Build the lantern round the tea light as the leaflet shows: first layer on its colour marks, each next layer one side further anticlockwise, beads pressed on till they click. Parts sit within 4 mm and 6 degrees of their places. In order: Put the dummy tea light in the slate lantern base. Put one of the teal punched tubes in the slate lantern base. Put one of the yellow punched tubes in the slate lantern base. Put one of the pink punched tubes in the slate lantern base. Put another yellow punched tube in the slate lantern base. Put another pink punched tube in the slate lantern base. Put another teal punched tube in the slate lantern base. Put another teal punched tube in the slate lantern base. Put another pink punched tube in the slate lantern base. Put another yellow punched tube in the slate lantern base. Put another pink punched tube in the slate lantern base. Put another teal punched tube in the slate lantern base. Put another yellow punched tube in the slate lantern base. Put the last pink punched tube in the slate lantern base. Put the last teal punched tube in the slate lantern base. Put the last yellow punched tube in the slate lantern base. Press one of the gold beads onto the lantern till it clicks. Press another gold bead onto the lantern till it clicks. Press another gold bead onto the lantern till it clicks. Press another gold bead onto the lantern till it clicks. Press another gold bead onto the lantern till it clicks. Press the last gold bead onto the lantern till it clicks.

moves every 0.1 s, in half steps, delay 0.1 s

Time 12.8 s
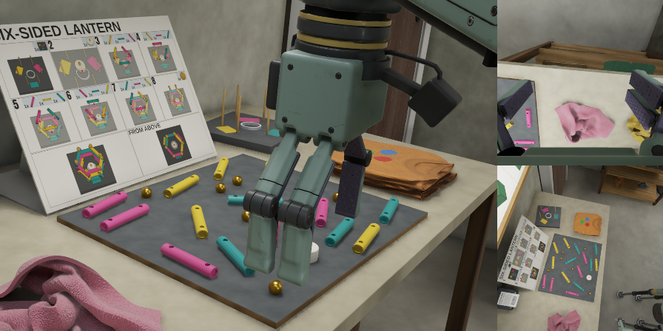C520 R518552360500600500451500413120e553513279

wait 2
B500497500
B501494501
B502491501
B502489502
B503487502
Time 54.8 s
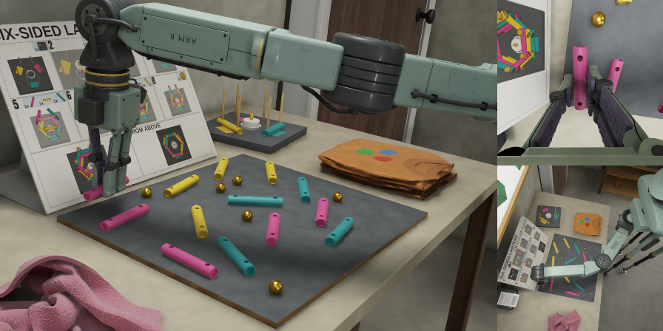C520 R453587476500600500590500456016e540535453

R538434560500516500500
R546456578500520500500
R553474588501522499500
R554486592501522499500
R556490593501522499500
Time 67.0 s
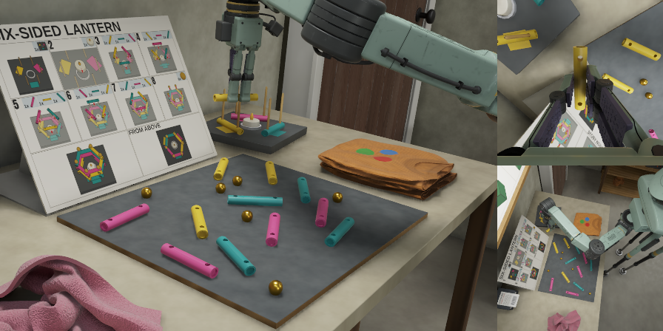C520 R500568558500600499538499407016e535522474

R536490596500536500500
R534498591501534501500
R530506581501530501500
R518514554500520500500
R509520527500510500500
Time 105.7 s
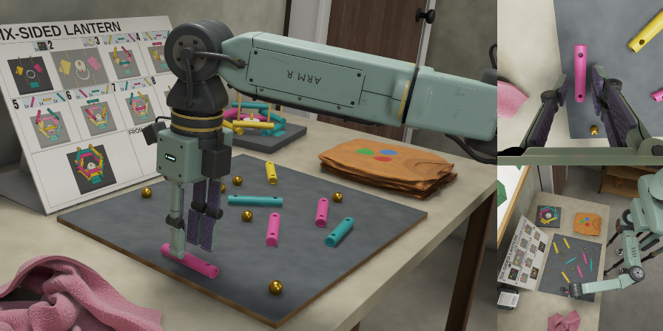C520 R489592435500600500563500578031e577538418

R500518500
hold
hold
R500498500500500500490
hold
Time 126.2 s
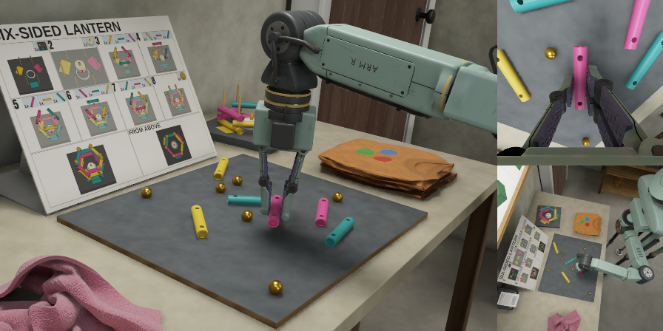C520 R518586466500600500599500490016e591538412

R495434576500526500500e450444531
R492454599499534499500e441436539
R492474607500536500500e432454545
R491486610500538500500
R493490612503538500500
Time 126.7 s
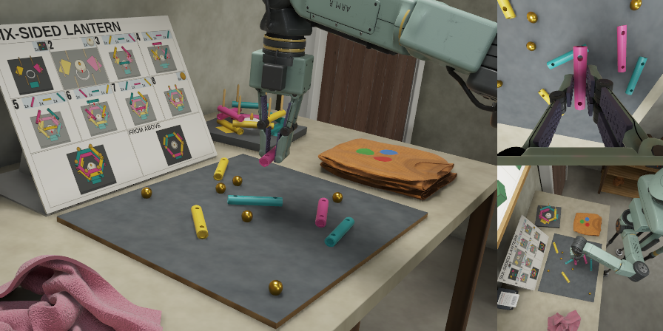C520 R516573486500600499594500466016e577524421

R493490612503538500500
R493490609501538501500
R493490612500538500500
R491492610500538500500
R491490610501538501500
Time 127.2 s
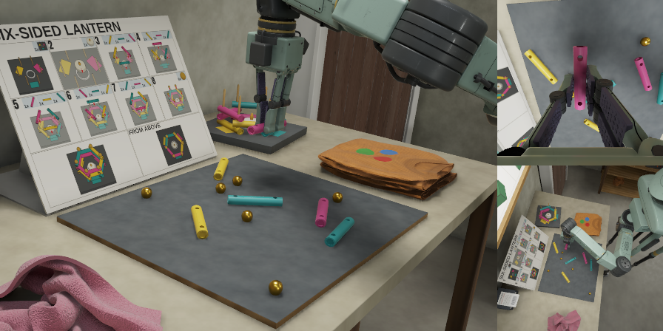C520 R514571515500600499577499436016e557522437

R493490612501538501500
R493490609501538501500
R491490610503538500500
R493490612501538501500
R493492609500538500500
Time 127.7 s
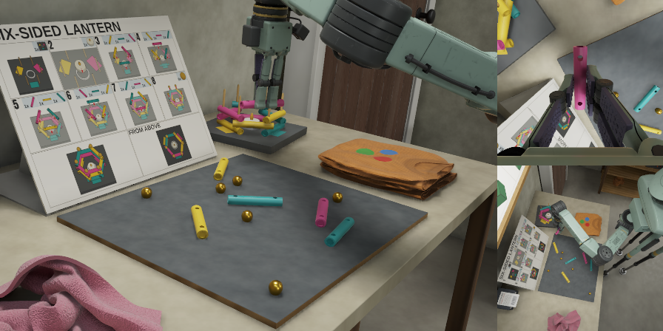C520 R512568548500600500546500411016e540521460

R491492610501538501500
R493492612501538501500
R493498603501536501500
R492506593501532501500
R494516566501522501500
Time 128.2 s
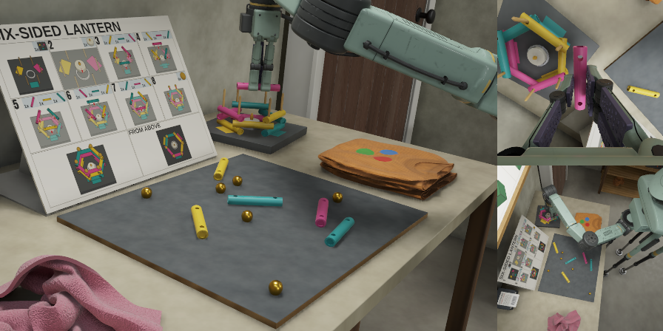C520 R510566577500600499513499401016e532521488

R498522532501510501500
R498516510
hold
R499500499500500500500
hold
hold
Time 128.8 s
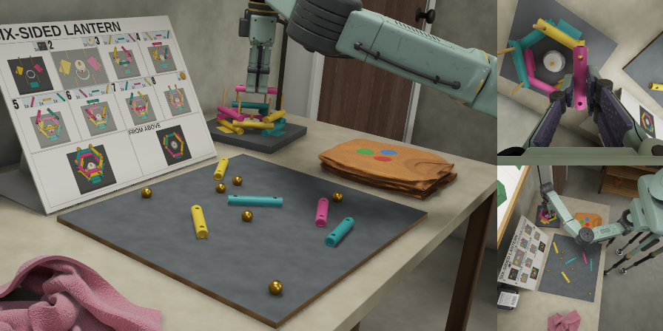C520 R509569583500600500506500400016e531524497

R500504500
R500510500
R500516500
R499520499
R499524501
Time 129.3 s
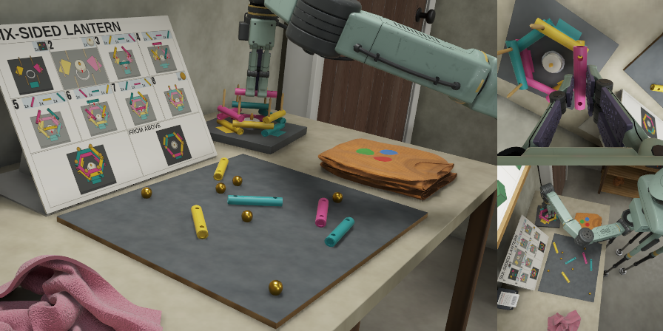C520 R509572583500600500506500400016e531524497

R500528500
R500536500
R500538500
R500530500
R500518500
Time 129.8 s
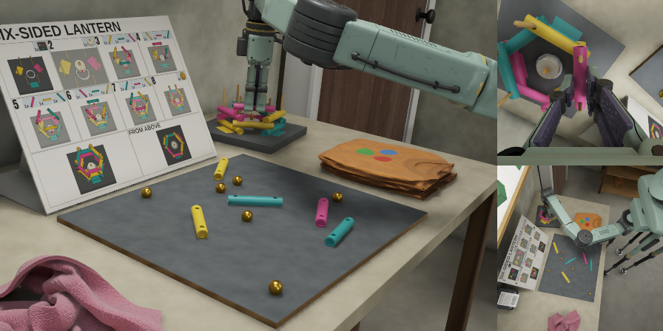C520 R509580583500600500506500400016e530528496

hold
hold
hold
R500500500500502500510
R500500500500502500509
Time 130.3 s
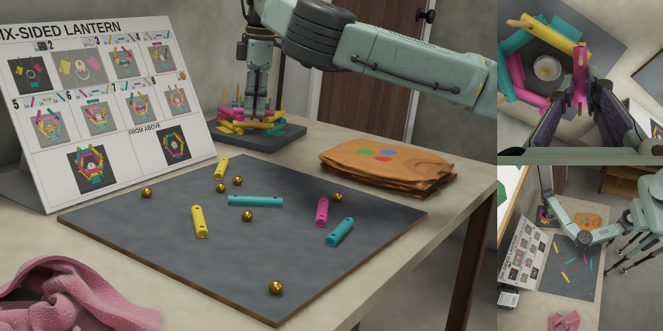C520 R509582583500600500506500400016e529529496

R500500500500500500500
hold
R500492500
R500478500
R500458500500500500507
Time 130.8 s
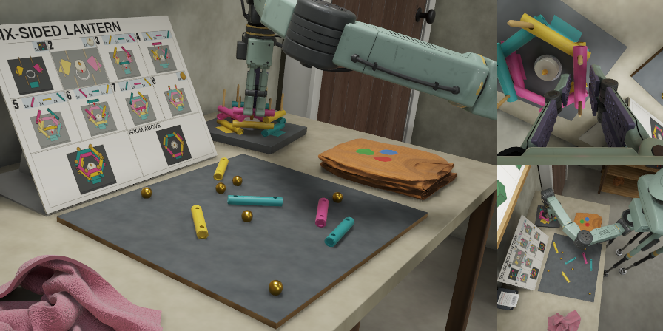C520 R509581583500600500505500400025e529529496

R501438499
R500434486
R501444460
R500468434
R501488408500498500500
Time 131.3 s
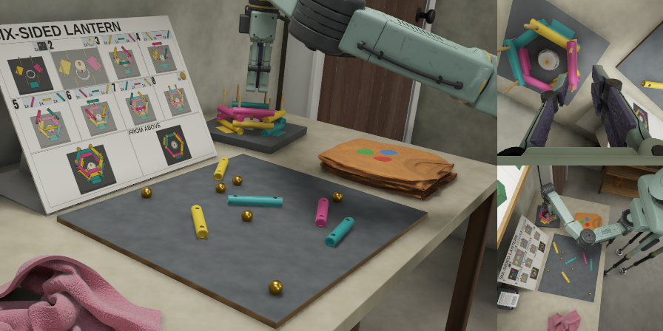C520 R509566578500600500505500400032e531523494

R501504394
R500512390
R501514391499498499500
R501514391
R501514391
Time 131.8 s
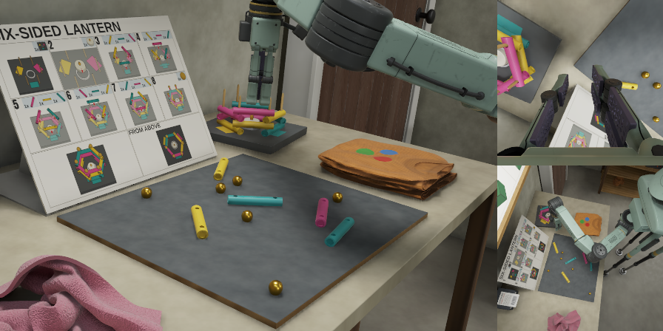C520 R510568550499600500507500400032e536524468

R501514391
R501514391499498499500
R501514391e560496415
R501514391e570482420
R501512391500498500500e570492425
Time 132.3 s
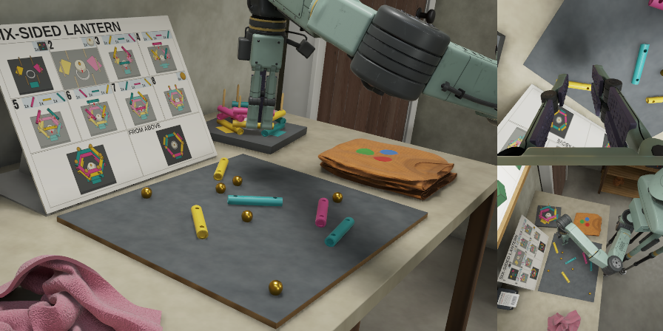C520 R510572521499600500508500400032e549527444

R500518392
R500526395499498499500
R502542410
R502558429
R501562458
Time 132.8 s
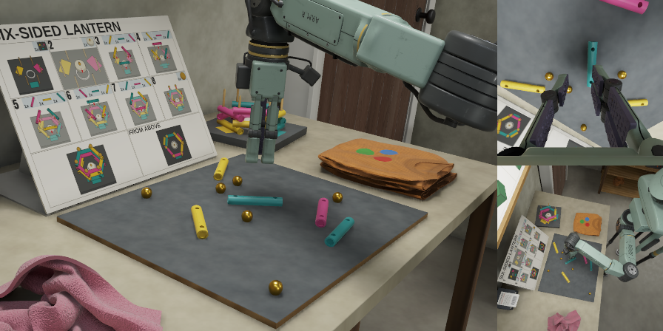C520 R511579494500600500509500400032e566530426

R501548480
R500530494
hold
hold
hold
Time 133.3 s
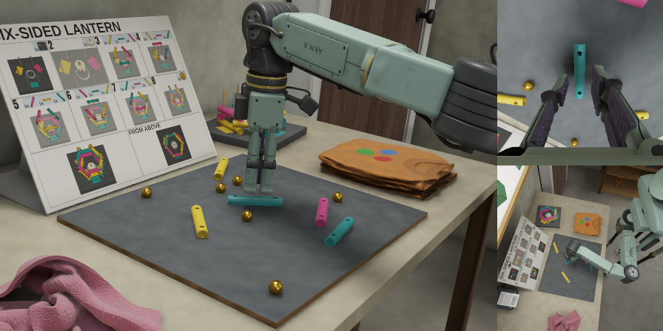C520 R511588490500600500509500400032e570536422

hold
R499516501
R499532501500500500491
R500538503
R501530501
R501518501
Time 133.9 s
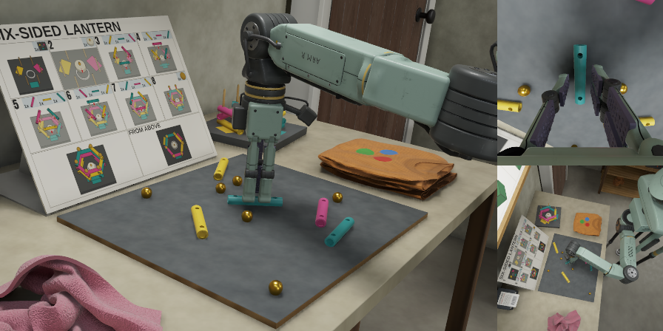C520 R511593490500600500509500400031e569539422

hold
R499500499
R499500499500500500490
hold
hold
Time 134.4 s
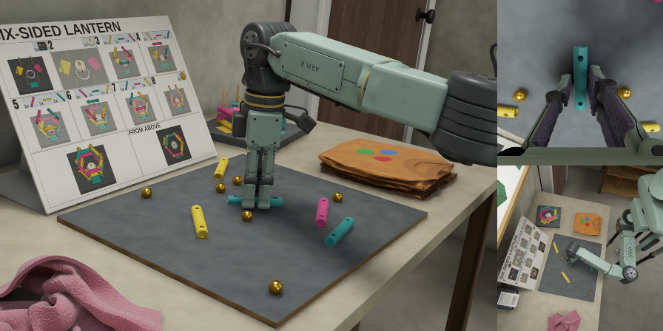C520 R511596491500600500509500400023e569540422

hold
hold
hold
R500486500500500500496
R501468501
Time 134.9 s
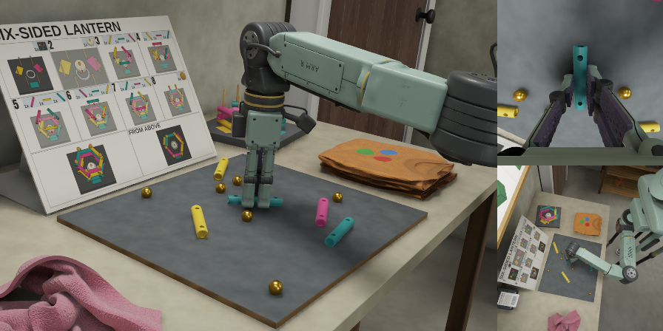C520 R511596491500600500509500400016e569540422

R498442507500498500500
R498422518500494500500
R495420544500488500500
R491432569500482500500
R489454590500478500500
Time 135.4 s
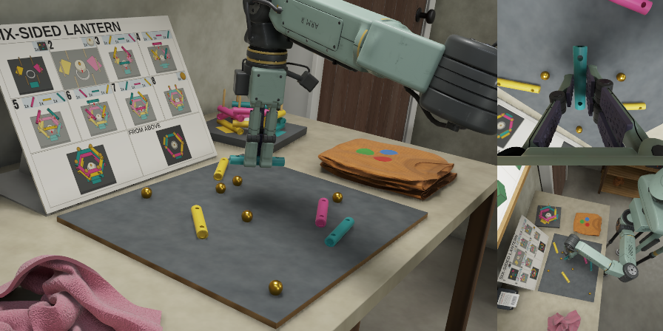C520 R510578497500600500516500401016e566531425

R487470603500474500500
R486486604500474500500
R486490607503472500500
R486492607501472501500
R486490607501472501500
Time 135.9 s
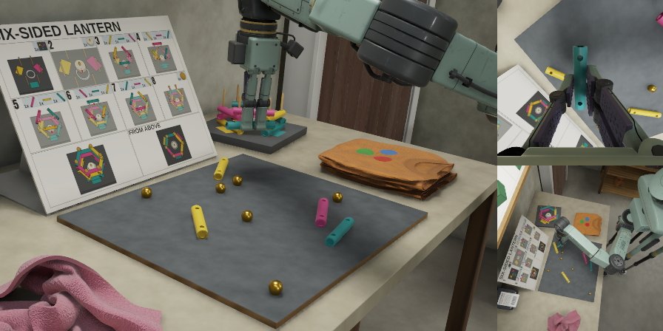C520 R506572524500600500539500408016e550523443

R486490607501474501500
R486490604500474500500
R486490604500474500500
R486492607501472501500
R486492604501474501500
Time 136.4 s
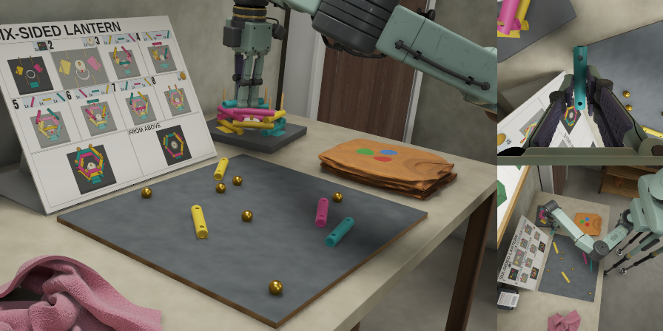C520 R503569553501600499561499420016e538518468

R486490604501474501500
R486490607501472501500
R486490604501474501500
R486490607501474501500
R486494604500474503500
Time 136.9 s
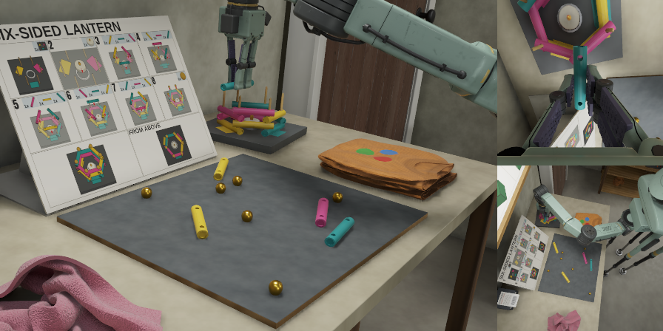C520 R499567582501600500578499438016e533517496

R486500599500474503500
R486508590501476501500
R491518561501484501500
R495524530501492501500
R496516507
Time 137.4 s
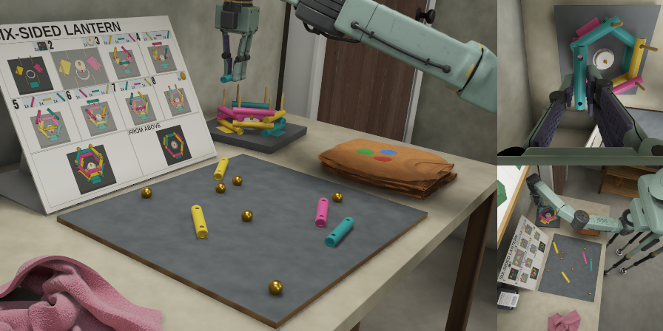C520 R496568604501600499589499455016e536520523

R496506501
hold
R500500500
hold
R500504500
R500510500
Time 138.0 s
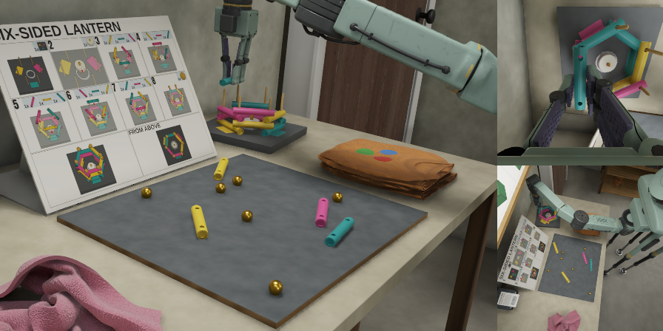C520 R496570604500600500589500455016e536521524

R500516500
R500520500
R500524500
R500528500
R500534500
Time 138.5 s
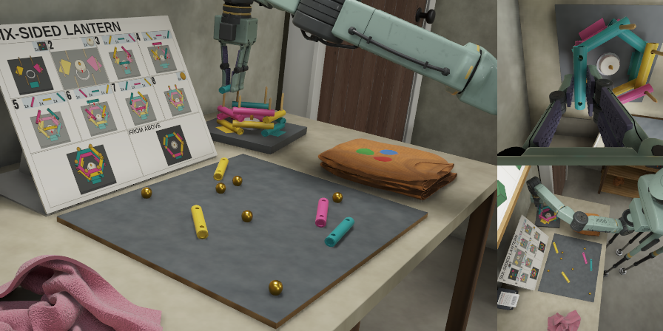C520 R496575604500600500589500455016e535523523

R500538500
R500530500
R500518500
hold
hold
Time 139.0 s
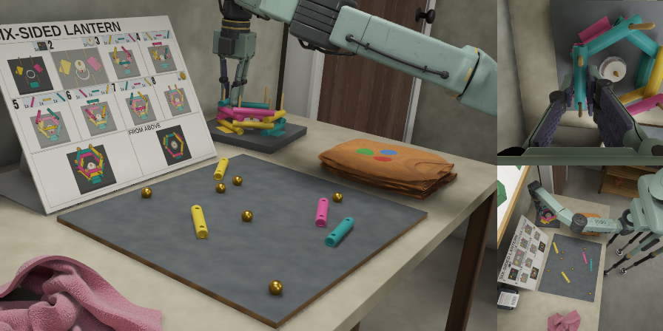C520 R496582604500600500589500455016e534526522

R500502500500500500510
R500502500500500500509
hold
hold
R500498500
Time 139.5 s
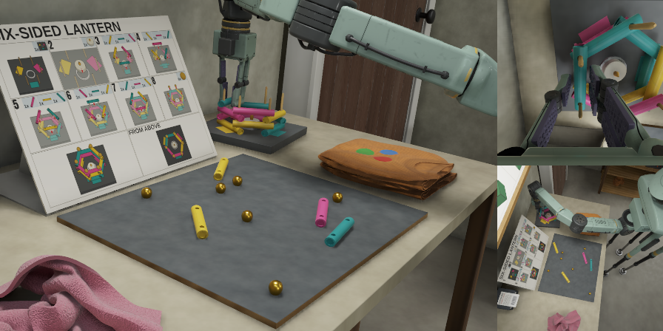C520 R496582604500600500589500455025e533526522

R500488500
R500472500500502500507
R500450500
R500432497
R501436480500496500500
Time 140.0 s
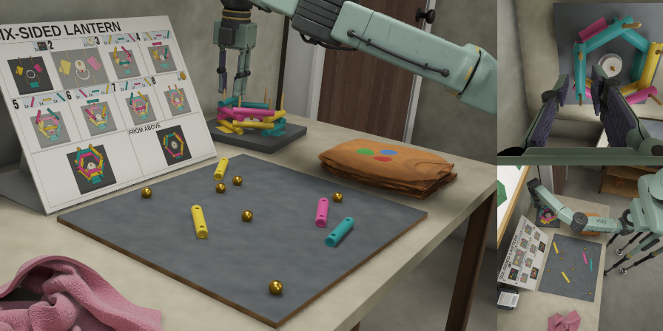C520 R496575604500600500589500454032e534524523

R503452456500492500500
R503476428500490500500
R502492407500488500500
R503508395499486499500e496480391
R504514394499486499500
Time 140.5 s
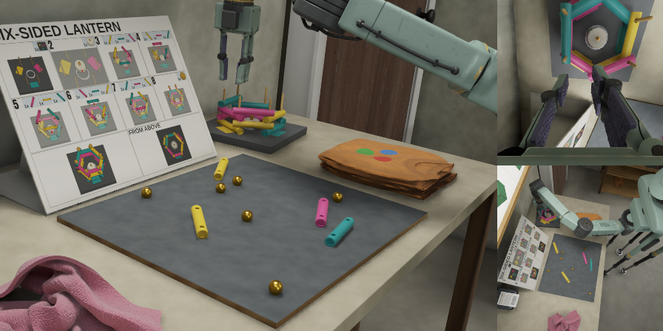C520 R496566587499600500592501462032e534517508

R503516393499484499500
R501516391499484499500e507510394
R499516394500484500500e507526397
R497516395501486499500
R496516394499486499500
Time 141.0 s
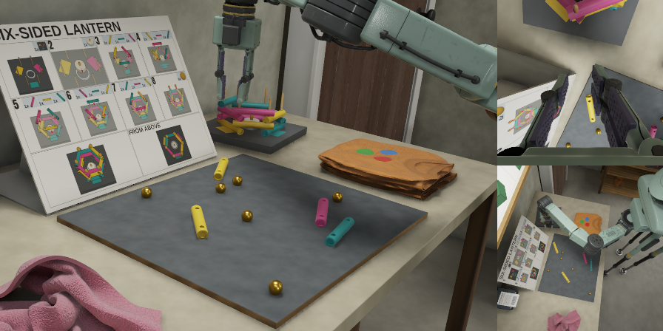C520 R497570562499600500597501474032e535517480

R494518392499484499500
R494524398499484499500
R494534401499486499500
R496550421499488499500
R496562446500492500500
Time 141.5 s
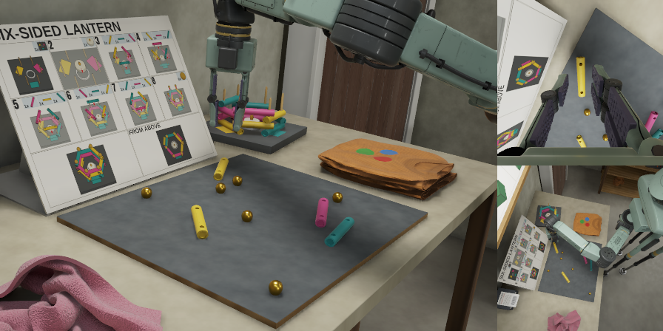C520 R496577531499600500599501488032e543520456

R497558470500496500500
R499542490
R501522499
hold
hold
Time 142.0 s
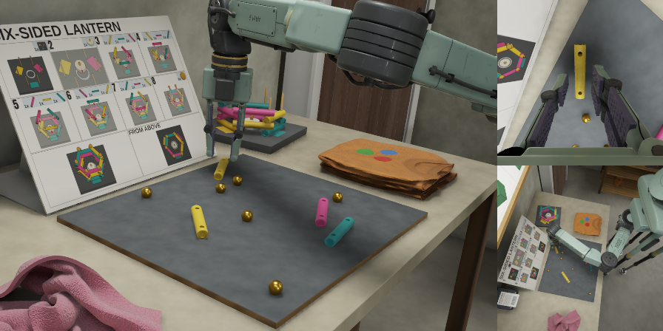C520 R495588526500600500600500491032e544525450

hold
R500516500
R499532499500498500491
R499536499
R500530500
R500516500
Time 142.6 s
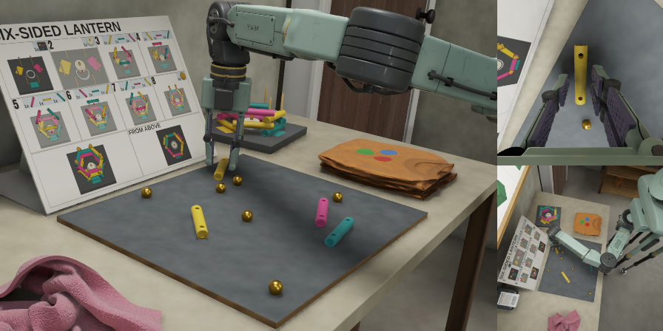C520 R495594526500600500600500492028e544528450

R500506500
hold
R501500499500500500490
hold
R500500500
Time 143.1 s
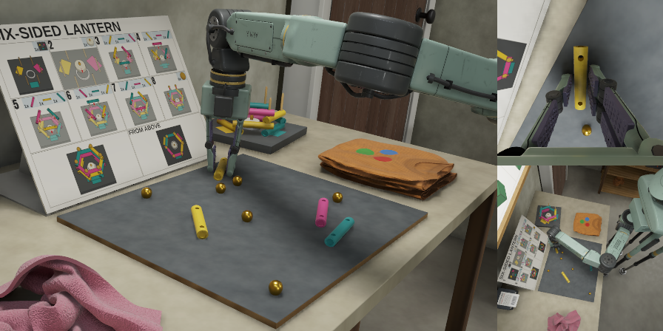C520 R495596526500600500600500492022e544529450

hold
hold
R500500500500500500495
hold
hold
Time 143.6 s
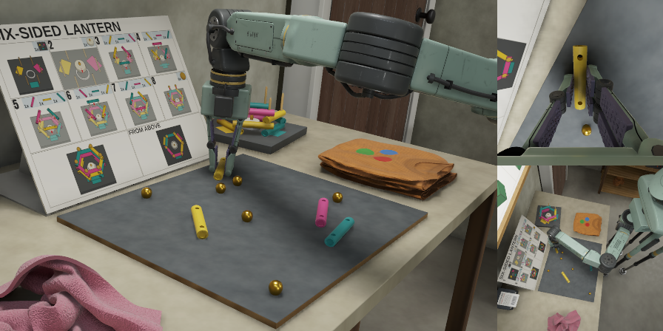C520 R495596526500600500600500492016e544529450

R500484500
R501464501
R503436506
R504414513499498499500
R512408539499490499500
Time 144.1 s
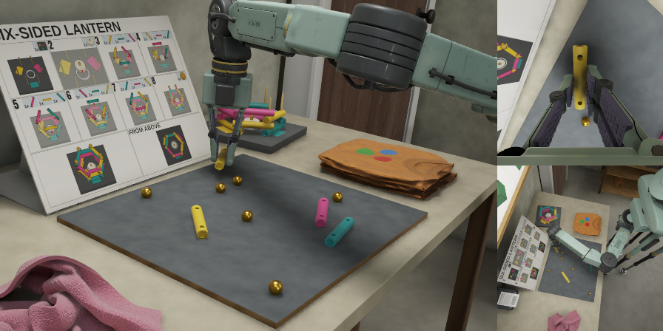C520 R495589526499600500600501492016e545525450

R521424566500484500500
R527446590500480500500
R534466603500476500500
R535484607500474500500e465506577
R534490608500474500500e465514580
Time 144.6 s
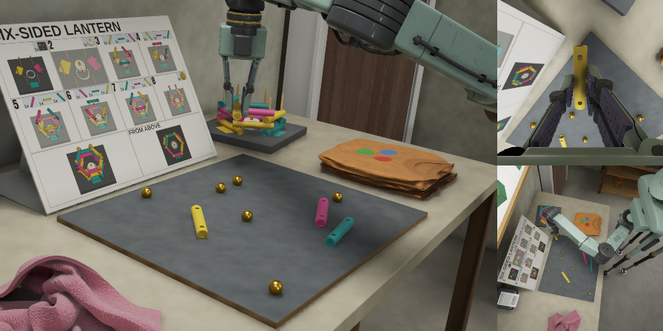C520 R501571544500600500600500507016e541515464

R534492608501474499500e474502583
R535488610500474500500
R535488607501474501500
R534490606501474501500
R535490607501474501500
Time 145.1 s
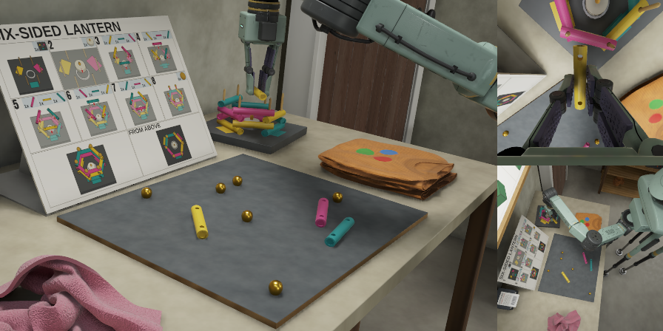C520 R510568573500600499595500531016e535514487

R535490607500476500500
R534496603501476501500
R532506594501478501500
R521516566501484501500
R510522534503492500500
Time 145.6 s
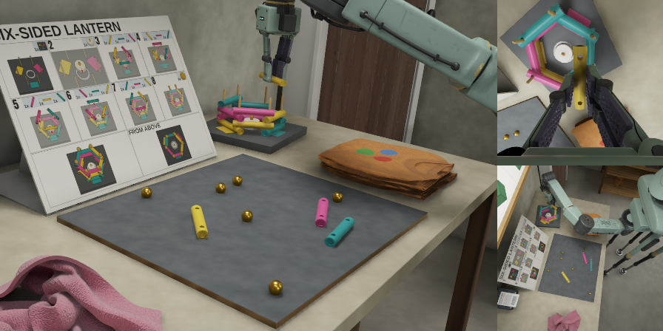C520 R519566601500600499586500551016e536513513

R503516511
hold
R499500499500500500500
hold
R500502500
R500506500
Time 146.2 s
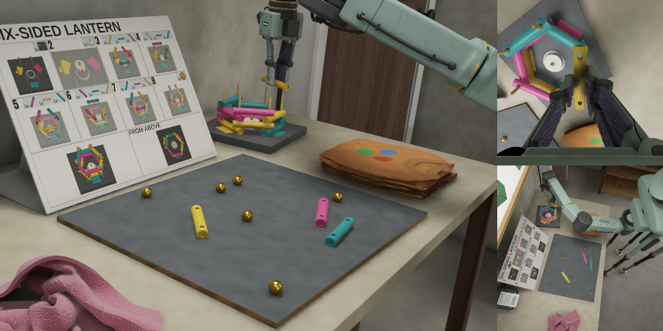C520 R521569605500600500584500555016e536515516

R501510499
R501514499
R500520500
R500524500
R500528500
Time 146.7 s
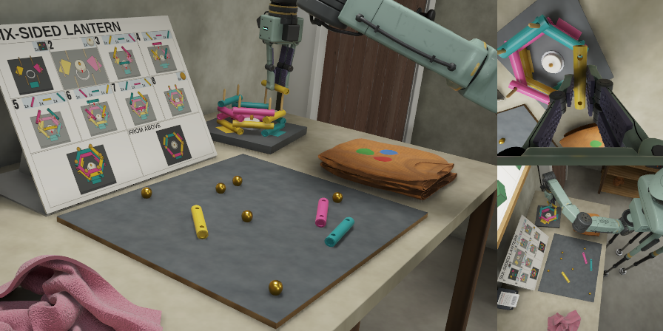C520 R521573605500600500584500555016e535516516

R500534500
R500538500
R500530500
R500518500
hold
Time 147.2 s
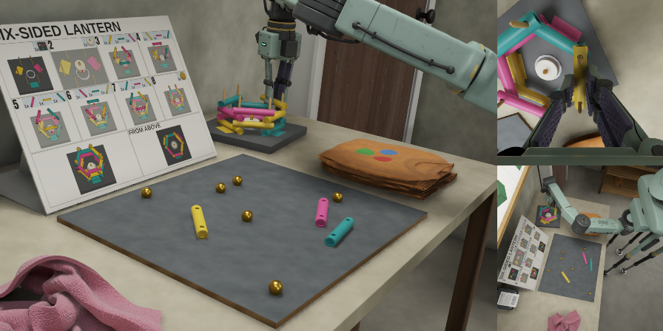C520 R521581605500600500584500555016e534520516

hold
R500500500500500500510
R500500500500500500509
hold
hold
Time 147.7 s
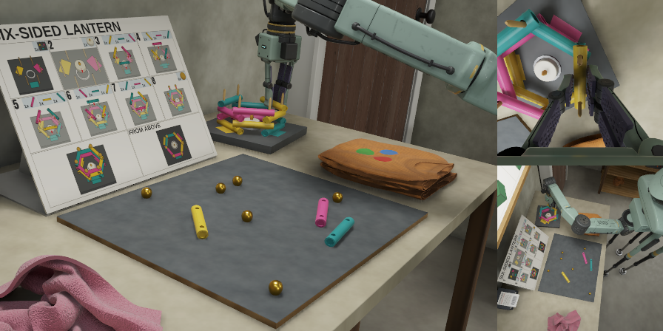C520 R521582605500600500584500555021e534520516

R500498500
R500486500
R500468500500500500507
R499444499
R502430493500502500500
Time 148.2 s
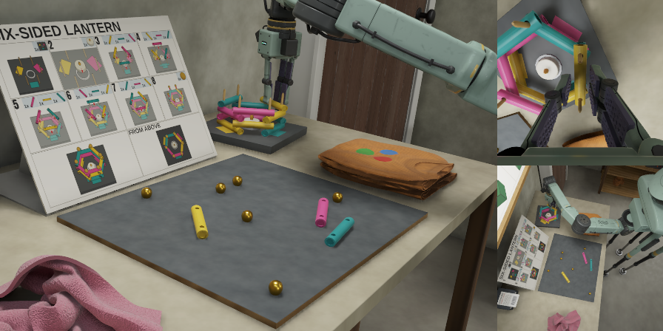C520 R521579605500600500584500555026e534518516

R505438468499506499500e504478472
R509458439499510499500e490500443
R511480413500514500500e487506413
R513496397500518500500e491504398
R516506389499520499500
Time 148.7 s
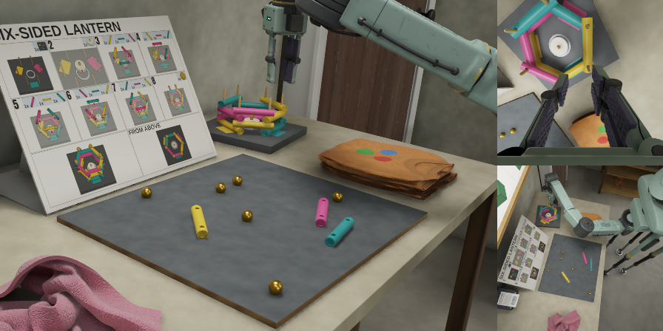C520 R522565594500600500587500549032e534515505

R517510384499520499500
R516512386499520499500
R516512389499520499500
R516514386499520499500
R517512387499520499500
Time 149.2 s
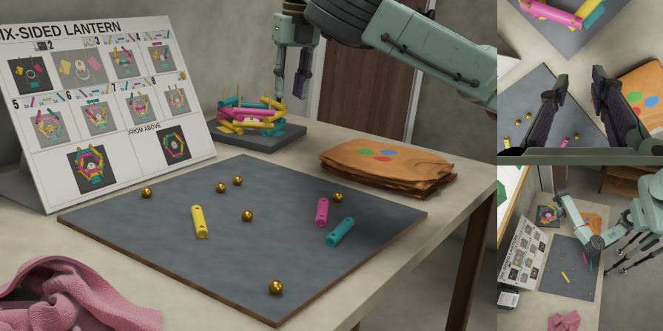C520 R527567564499600500595500532032e536516475

R517512384499520499500
R517512384499520499500e555512393
R516512389499520499500
R517512387499520499500
R517512387499520499500
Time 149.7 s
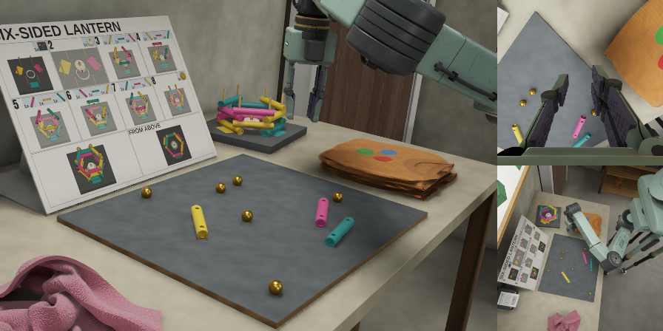C520 R531570534499600500599501514032e549521446

R517512387499520499500
R516512389499520499500e591516419
R516514389499518499500e608494425
R517518390499518499500e608504433
R515526394499518499500
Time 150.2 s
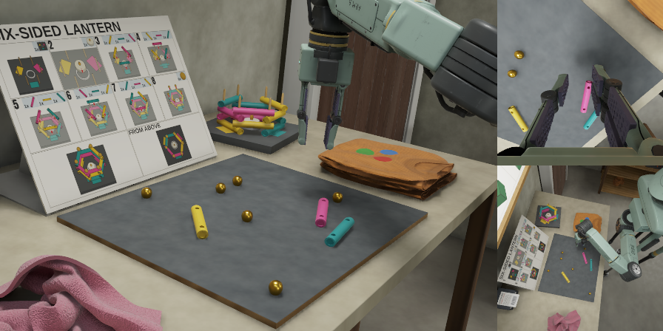C520 R535573504500600500600500496032e573527423

R511546413499516499500
R509562437499512501500
R505558468
R503542489
R500522497499500499500
